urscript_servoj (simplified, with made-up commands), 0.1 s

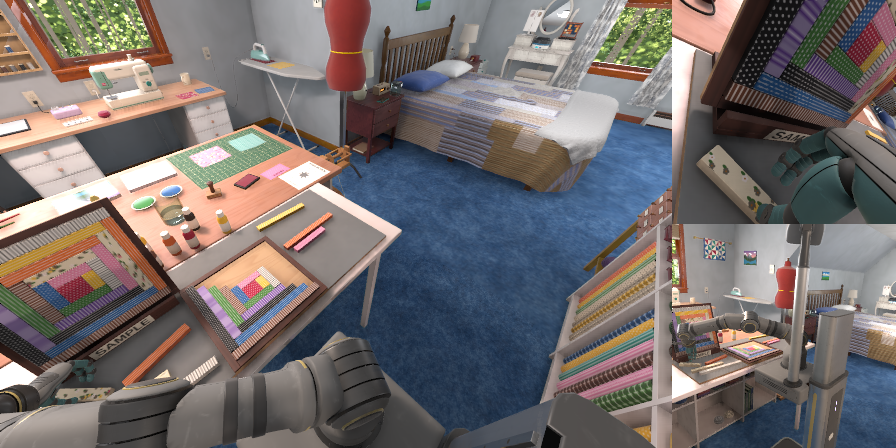R joints -63 64 -27 47 -13 76 99, 483 367 52, 0 0 -100, 70 -71 0, 27, tips 12 20 104, 20 59 105, 6 60 105. Torso joints 553. Base. Camera -4 101 669, 49 -52 -69, -73 -69 0
servoj([-1.0980, 1.1176, -0.4639, 0.8216, -0.2340, 1.3215, 1.7276])
rq_move(169)
set_thumb([0.012, 0.020, 0.104])
set_index([0.020, 0.059, 0.105])
set_middle([0.006, 0.060, 0.105])
set_torso([0.553])
set_base([0.000, 0.000, 0.0000])

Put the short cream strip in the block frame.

servoj([-1.1040, 1.1285, -0.4627, 0.8419, -0.2337, 1.2968, 1.7435])
rq_move(168)
set_thumb([0.013, 0.020, 0.104])
set_base([0.000, 0.000, -0.0001])
